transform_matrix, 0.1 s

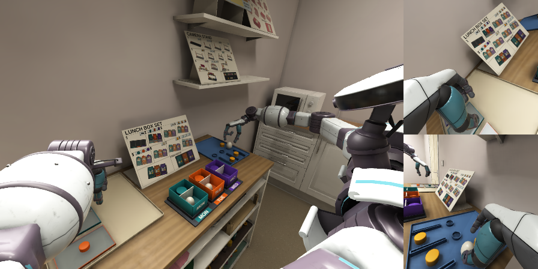R 792 -475 81, -14 41 -90, 76 62 17, 32, tips 22 22 153, 21 94 155, 8 54 93. L 754 410 155, 0 0 -100, -92 39 0, 43, tips 22 -26 153, 34 -90 155, 9 -90 154. Base. Camera 178 552 628, 60 -69 -41, -73 -68 7
right matrix: -0.634 0.761 -0.136 0.792 0.661 0.625 0.415 -0.475 0.401 0.173 -0.900 0.081; gripper: 0.032; thumb: 0.022 0.022 0.153; index: 0.021 0.094 0.155; middle: 0.008 0.054 0.093
left matrix: -0.394 -0.919 0.001 0.754 -0.919 0.394 0.003 0.410 -0.003 0.000 -1.000 0.155; gripper: 0.043; thumb: 0.022 -0.026 0.153; index: 0.034 -0.090 0.155; middle: 0.009 -0.090 0.154
base: 0.000 0.000 0.000

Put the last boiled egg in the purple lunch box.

right matrix: -0.631 0.764 -0.134 0.792 0.664 0.622 0.415 -0.474 0.401 0.173 -0.900 0.065; gripper: 0.033; thumb: 0.022 0.021 0.153
left matrix: -0.394 -0.919 0.001 0.755 -0.919 0.394 0.002 0.410 -0.003 0.000 -1.000 0.155; gripper: 0.044; index: 0.034 -0.090 0.154
